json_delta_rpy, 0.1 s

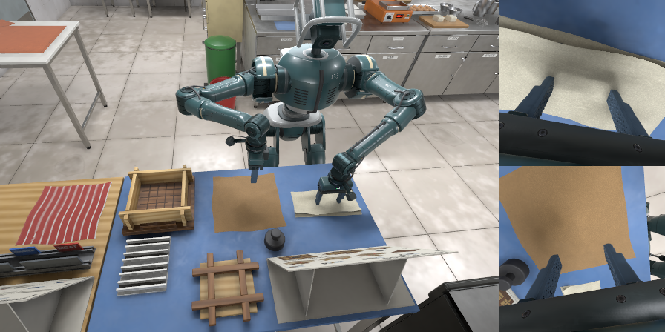R 411 -292 138, 0 -1 -100, -100 8 0, 60. L 473 1 14, -1 0 -100, -2 -100 0, 75. Base. Camera 1057 -423 862, -68 12 -72, 13 99 4

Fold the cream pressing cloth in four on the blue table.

{"left": {"position": {"x": 0.3, "y": -0.5, "z": -0.7}}}
